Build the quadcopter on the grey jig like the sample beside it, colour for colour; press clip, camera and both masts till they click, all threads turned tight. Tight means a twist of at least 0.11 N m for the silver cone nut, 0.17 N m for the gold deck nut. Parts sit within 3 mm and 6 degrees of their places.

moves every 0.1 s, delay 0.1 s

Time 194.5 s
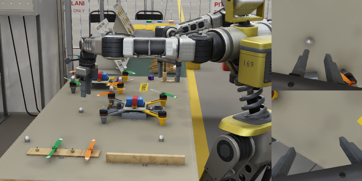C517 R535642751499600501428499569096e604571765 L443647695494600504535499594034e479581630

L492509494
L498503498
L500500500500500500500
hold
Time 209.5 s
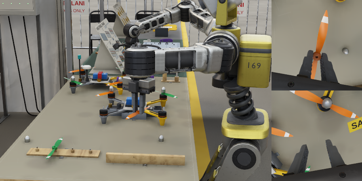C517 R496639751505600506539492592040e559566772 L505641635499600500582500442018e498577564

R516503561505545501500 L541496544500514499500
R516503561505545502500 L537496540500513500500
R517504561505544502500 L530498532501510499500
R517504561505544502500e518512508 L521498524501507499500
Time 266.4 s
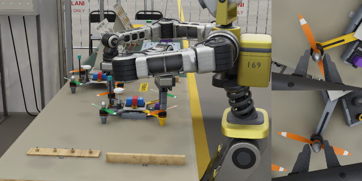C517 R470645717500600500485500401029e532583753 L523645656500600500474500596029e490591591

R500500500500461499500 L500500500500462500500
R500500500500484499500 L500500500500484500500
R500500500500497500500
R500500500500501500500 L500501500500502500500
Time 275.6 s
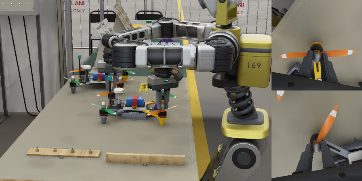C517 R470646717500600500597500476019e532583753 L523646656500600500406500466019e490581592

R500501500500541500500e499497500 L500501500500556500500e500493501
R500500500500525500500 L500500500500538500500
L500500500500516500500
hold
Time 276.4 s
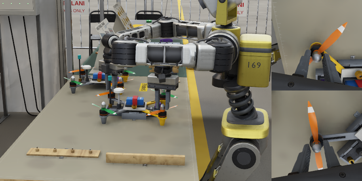C517 R470646717500600500574500432029e532582753 L523646656500600500405500532029e490579593

hold
R500500500500499500500 L500500500500499500500
R500500500500486500500 L500500500500489500500
R500500500500469500500 L500500500500476500500
R500500501500454500500 L500500500500462500500
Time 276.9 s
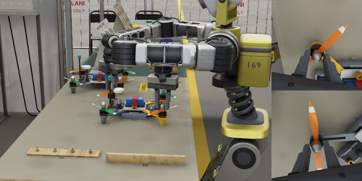C517 R470646717500600500579500438029e532582753 L523646656500600500404500526029e490579593

R500500501500445500500 L500500500500452500500
R500500500500441500500 L500500500500447500500
R500500500500440500500 L500500500500446500500
R500500500500439500500 L500500500500446500500
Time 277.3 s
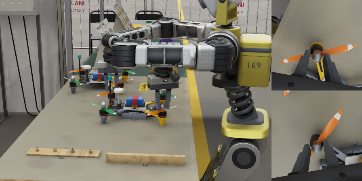C517 R470646717500600500598500521029e532583753 L523646656500600500412500453029e490581592

R500500500500439500500 L500500500500446500500
R500500500500440500500 L500500500500446500500e500502501
R500500500500440500500 L500500500500446500500
R500500500500439500500 L500500500500446500500
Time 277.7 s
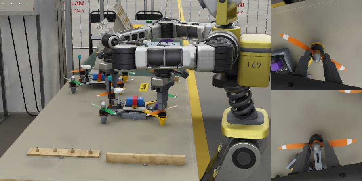C517 R470646717500600500555500583029e532583753 L523646656500600500462500407029e490582592

R500500500500439500500e498496499 L500500500500446500500
R500500500500439500500 L500500500500446500500
R499499499500439500500 L500500500500446500500
R500500499500440500500 L500500500500445500500e500503499
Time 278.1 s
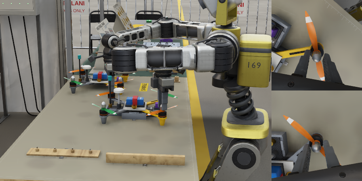C517 R470646717500600500469500595029e532582753 L523646656500600500540500408029e490584592

R500500500500440500500 L500500500500445500500
R500500501500439500500 L500500500500446500500
R500500500500439500500 L500500500500446500500
R500500500500440500500 L500500500500446500500
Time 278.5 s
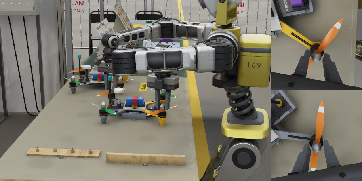C517 R470646717500600501403500525029e532583753 L523646656500600500597500475029e490586592

R500500500500440500500 L500500500500446500500e500501499
R500500500500439499500 L500500500500446501500
R500500500500440499500 L500500500500446501500
R500500500500445500500 L501500500500453500500
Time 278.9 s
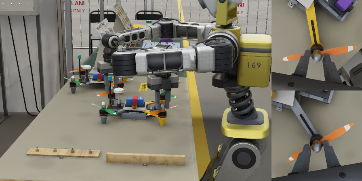C517 R470646717500600500420500440029e532583753 L523646656500600500586500552029e490588592

R500500500500453500471 L500499500500462500471
R500500500500471500500 L500500500500477500500
R500500500500489500500
hold
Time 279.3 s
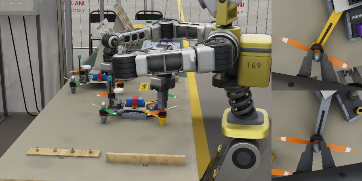C517 R470646717500600500463500407018e532584753 L523646656500600500554500584018e490589592

hold
R500500500500513500500 L500500500500510500500
R500500500500530500500 L500500500500523500500
R500500500500545500500 L500500500500537500500
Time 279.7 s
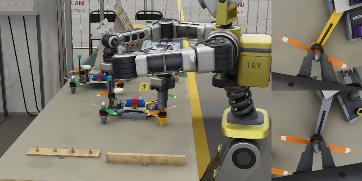C517 R470646717500600500452500412018e532584753 L523646656500600500561500579018e490589592

R500500500500554500500e500497500 L500500500500546500500
R500500500500559500500 L500500500500550500500
R500500500500561500500 L500500500500552500500
R500500500500561500500 L500500500500552500500e500492502
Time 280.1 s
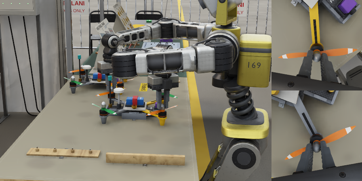C517 R470646717500600500404501473018e532583753 L523646656500600500597500523018e490587592

R500500500500560501500 L500500500500552500500
R500500500500560501500 L500500500500552500500
R500500500500561500500 L500500500500552500500
R499500500500561500500 L500500500500552500500
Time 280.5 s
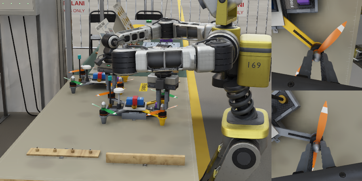C517 R470646717500600500413500548018e532583753 L523646656500600500591500458018e490585592

R499500500501561500500e499497499 L500500500500552500500
R500500500501561500500 L500500500500552500500
R500500500500560500500 L500500500500552500500
R500500500500560500500 L501500500500552500500
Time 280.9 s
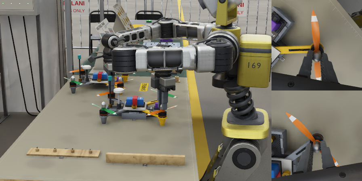C517 R470646717500600500484500599018e532583753 L523646656500600500536500407018e490584592

R500500500501561500500 L500500500500552500500
R500500500501561500500 L500500500500552500500e501493503
R500500500501560500500 L500500500500552500500
R500500500500555500500 L500500500500546500500
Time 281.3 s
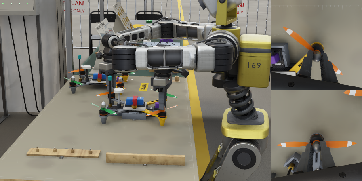C517 R470646717500600500573500568019e532583753 L523646656500600500454500411018e490581592

R499500500500547500500 L500500501500538500500
R499500500500529500500 L500500501500524500500
R500500499500512500500
hold
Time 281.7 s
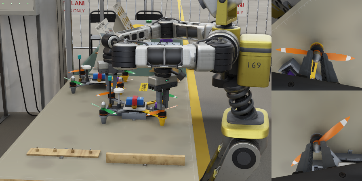C517 R470646717500600500598500521018e532583753 L523646656500600500420500440019e490581593

hold
R500500500500524500500 L500500500500525500500
R500500500500545500500e499497500 L500500500501545500500
R500500500500536500500 L500500500500535500500
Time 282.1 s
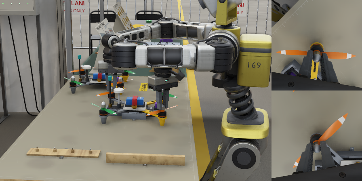C517 R470646717500600500600500496019e532582753 L523646656500600500408500462018e490581592

hold
L501500501500504500500
R500500501500501500500
R500500501500501500515 L501500500501501500516
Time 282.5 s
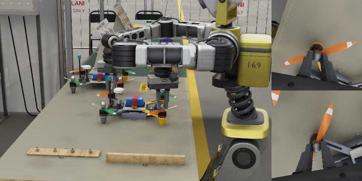C517 R470646717500600500597500475019e532582752 L523646656500600500402500481018e490580593

hold
L501500500500501500500
hold
hold
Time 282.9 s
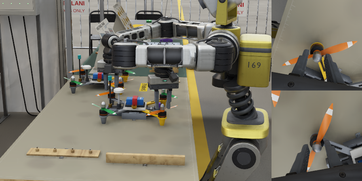C517 R470646717500600500597500475034e532582753 L523646656500600500402500482034e490580593

hold
R500491499 L499486500500499500500
R500482499500498500500 L498474501500495500500
R503478499500489501500 L494477501500480500500
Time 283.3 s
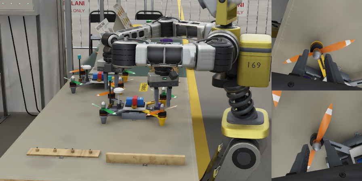C517 R470642717500600500597500476034e532580753 L523640656500600500402500479034e490577592

R508482500500477500500 L488488501500464500500
R512489499500464500500 L484495501500454500500e501492492
R515495499500455500500 L483498501500450500500
R517499499500451499500 L484499501500449500500
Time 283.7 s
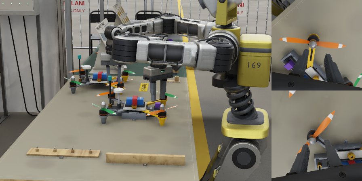C517 R474637716500600500599500515034e534578755 L518637656500600500426500433034e490575590

R517500499500451499500 L483499501500449500500
R517500499500451500500 L483499501500449500500
R517499499500450500500 L484499501500449500500
R517499499500450500500e510497509 L484499501500449500500
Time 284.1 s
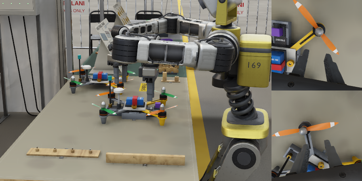C517 R482637716500600501556500583034e539579760 L510636657500600500502500400034e491574587

R517499498500450499500 L483500501500450500500e501496497
R517499498500450499500 L483499501500450500500e501495498
R517499499500450500500 L483499502500449500500e501495499
R516499499500451500500 L484499501500449500500e501497499
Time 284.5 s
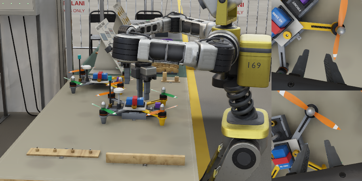C517 R489636715500600501486499599034e543578764 L503636657500600500570500428034e491573586

R516499499500451500500 L484499501500449500500
R516499499500450499500 L484499501500449501500
R517500499500450499500 L483500501500449501500
R517499499500450499500 L483499502500450500500
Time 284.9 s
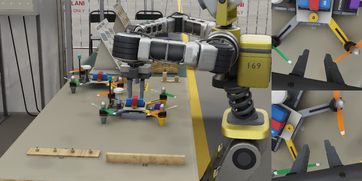C517 R495636715500600501429499571034e545578766 L497636657500600500599500486034e491572586

R517499499500450500500e509499506 L484499501500450500500
R517500498499450500500e510496506 L484499501500449500500
R517500499500451499500e509498506 L484500501500449500500
R517499499500451499500 L483500501500449500500
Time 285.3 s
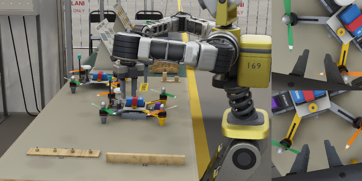C517 R503636715500600500400500504034e550578769 L489636658500600500582500558034e491572586

R516499499500450500500 L483499502500449501500
R517500499500450500500 L484500502500449500500
R517499499500450499500 L484499502500450500500
R517499498500450499500 L484499501500450500500e501493504
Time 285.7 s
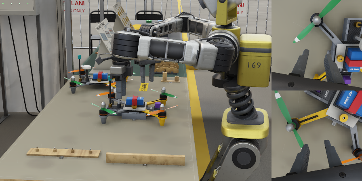C517 R510635714500600500423500436034e553579771 L482635658500600500520500598034e491571587

R516499498500451500500e507498504 L483499501500449500500e501493504
R516499499500451500500e509496504 L483498501500449500500
R517499499500450499500 L484499501500449500500
R517499499500450499500 L484499501500449500500
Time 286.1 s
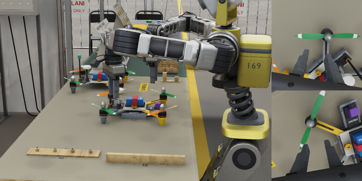C517 R518635714500600500495500400034e558579773 L474635659500600500440500580034e491569589

R516499499500451500500 L483498502500450500500
R515500499500454500500 L485499501499453500500
R514500499500459500500 L487500501499458500500
R511499499500467499500e504497501 L489500501500466500500
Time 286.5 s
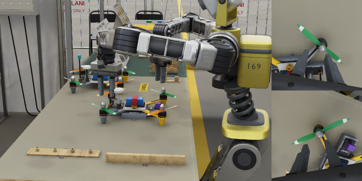C517 R525635713500600500559500419034e562580775 L468634659500600500403500523034e491569592

R508499499500475499500 L492500501500475500500
R505500499500486500500 L495500500500486501500
hold
L500500500500500500500
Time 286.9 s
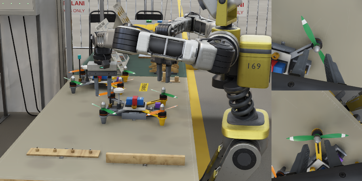C517 R527634713500600500576500435034e563579775 L465634660500600500400500499034e491568593

hold
R499500500500501500500 L500501500500502500500
R500501500500507500500 L500507500500508500500
R500503500500515500500 L500514500500514500500
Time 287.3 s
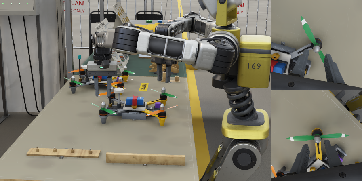C517 R527635713500600500573500432034e563579775 L466635660500600500400500504034e491569593

R500505500500521500500 L500519500500512500500
R500506500500524500500 L500519500
R500509499500524500500 L500517500
R500512499500520500500 L500512500
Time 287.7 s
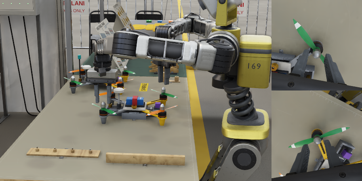C517 R527637713500600500551500414034e562580775 L465642659500600500401500515034e490572593

R500515500500512500500 L500507500
R500515500 L500502500
R500513500
R500510500500500500466 L500500500500500500466
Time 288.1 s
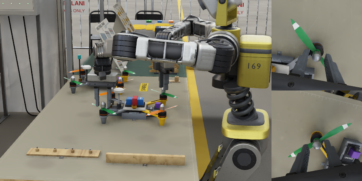C517 R527643713500600500537500407034e562583775 L466645660500600500401500515034e490574594

R500506500
hold
hold
R500500500500502500500 L500500500500503500500
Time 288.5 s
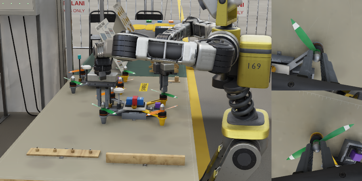C517 R527645713500600500537500407018e562584775 L466645659500600500401500515018e490574594

R499500500500514500500 L500500500500520500500
R499500500500529501500e500497500 L500500500500538500500
R499500500500544501500 L500500500500551500500
R499500500500554500500 L500500500500557500500
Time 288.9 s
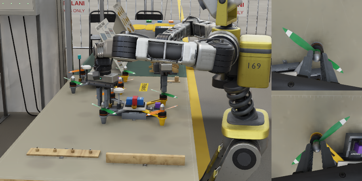C517 R527645713500600500499500400018e562584775 L466645660500600500419500559018e490575593

R499500500500558500500 L500500500500560500500
R499500500500559500500 L500500500500561500500e500500499
R500500500500559500500 L500500500500561500500
R500500500501559501500 L500500500500560500500
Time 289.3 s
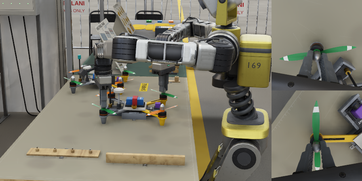C517 R527645713501600500431500428018e562585775 L466645660500600500484500599018e490576593

R500500500501559500500e499500500 L500500500500560500500
R500500500500559500500 L500500500500561500500
R500500500500559500500 L500500500500561500500
R500500500500559500500 L500500500500561500500
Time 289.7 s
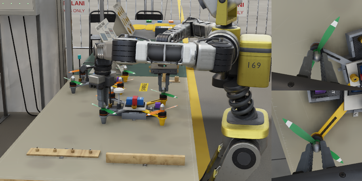C517 R527645713500600500402500517018e562585775 L466645660500600500575500567018e490577593

R500500500500559500500e501500501 L500500500500560500500
R500501500500559500500 L500500500500560500500
R500501500500559500500 L500500500500561500500
R500501500500559500500 L500500500500561500500
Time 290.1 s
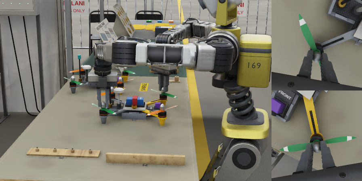C517 R527645713500600500441500580018e562586775 L466645660500600500600500495018e490579592

R500501500500559500500 L500500500500561500500e500500500
R500501500500560500500 L500500500500561500500
R500501500500560500500 L500500500500560500500
R500501500501559500500e499499501 L500500500500560500500
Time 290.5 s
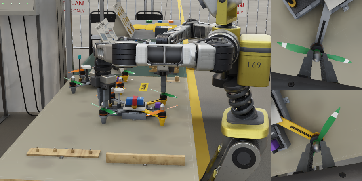C517 R527645713500600500524500597018e563587775 L466645660500600500558500419018e490579592

R500501500500559500500 L500500500500561500500
R500501500500559500500 L500500500500561500500e500500500
R500501500500559500500 L500500500500561500500
R500501500500557500500 L500500500500560500500
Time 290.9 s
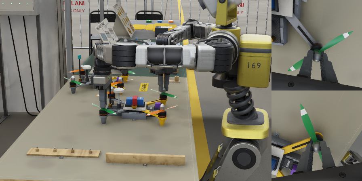C517 R527645713500600500590500545018e563587775 L466645660500600500473500404018e490580592

R500501500500549500500 L500500500500555500500
R500501500500539500500 L500500500500547500500
R500501500500522500500 L500500500500528500500
R500501500500508500500 L500500500500510500500
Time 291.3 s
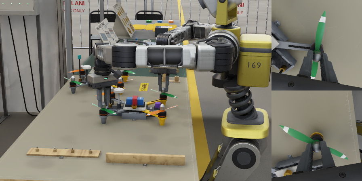C517 R527645713500600500598500481018e563589775 L466645659500600500415500447018e490581592

L500500500500502500500
hold
hold
R500501500500499500511 L500500500500500500511
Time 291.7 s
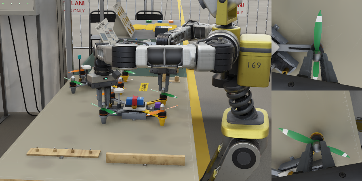C517 R527645713500600500597500477018e563589775 L466645659500600500413500450018e490581592

hold
hold
hold
R500499500500497500500 L500500500500496500500
